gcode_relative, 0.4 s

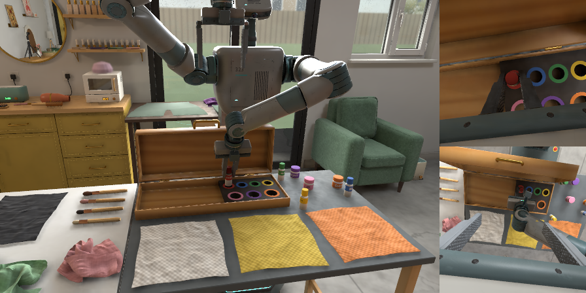R 405 -180 511, 0 0 -100, 0 100 0, 128. L 350 -138 86, -42 0 -91, -1 100 0, 26. Base. Camera 1376 -341 600, -92 15 -36, 16 99 1

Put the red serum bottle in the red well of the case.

T2 G91 G1 X0.0 Y0.3 Z-10.3 A0.0 B0.0 C0.0 S18.6
